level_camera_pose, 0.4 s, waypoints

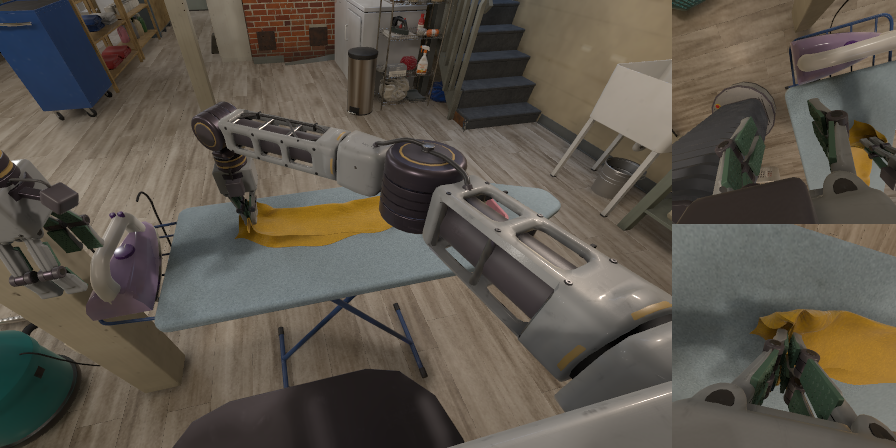R -213 495 527, 6 100 0, 99 -5 14, 3. L -381 337 254, 0 100 1, -26 -1 97, 70. Camera 1447, 0 71 70, 100 0 0
R447624382506600500599495514003 L405584314500600501474499597070

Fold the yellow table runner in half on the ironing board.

R446631382505600500599495514000
